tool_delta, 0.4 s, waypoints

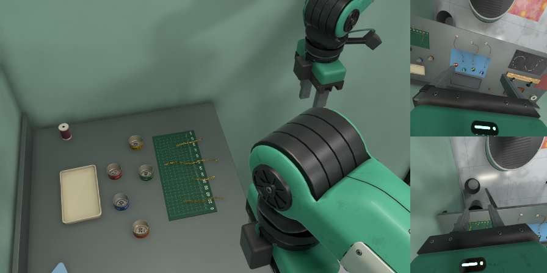R 214 622 674, 0 100 0, 29 0 -96, 45. L 81 486 229, 0 100 0, 29 0 -96, 110. Camera 1653, 0 73 68, 100 0 0

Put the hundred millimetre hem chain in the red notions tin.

R355502567500500506477 L499499500500500500500
